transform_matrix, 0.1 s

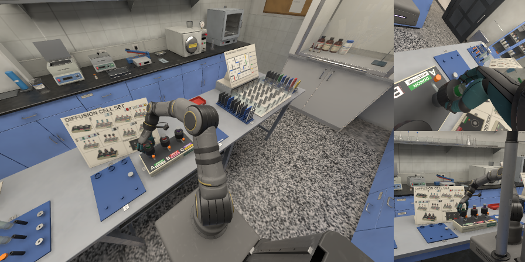R 487 59 125, 1 0 -100, -19 98 0, 47, tips 14 9 105, 19 69 106, 3 68 105. Base. Camera 2 109 697, 54 -42 -73, -61 -79 0
matrix: -0.982 -0.187 0.007 0.487 -0.187 0.982 -0.001 0.059 -0.006 -0.003 -1.000 0.125; gripper: 0.047; thumb: 0.014 0.009 0.105; index: 0.019 0.069 0.106; middle: 0.003 0.068 0.105
base: 0.000 0.000 0.000

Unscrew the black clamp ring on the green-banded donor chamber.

matrix: -0.704 -0.711 0.004 0.488 -0.711 0.704 -0.006 0.059 0.001 -0.007 -1.000 0.125; gripper: 0.032; thumb: 0.011 0.030 0.101; index: 0.017 0.058 0.104; middle: 0.004 0.062 0.104
